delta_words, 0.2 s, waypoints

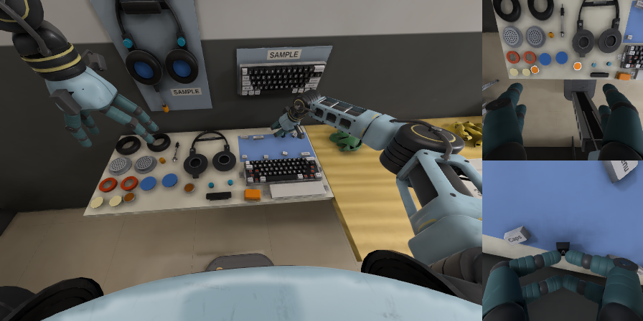R 183 534 536, -16 93 32, -90 0 -44, 4, tips 19 -9 109, 19 11 110, -19 7 108, -19 -7 108. L -265 256 250, 0 100 0, 100 0 8, 112, tips 19 66 131, 19 -66 131, -19 -66 131, -19 66 131. Camera 558, 0 82 57, 100 0 0

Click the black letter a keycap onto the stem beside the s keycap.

R right 0 close 4t500502498i500496498m500499499r500501499 L right 0
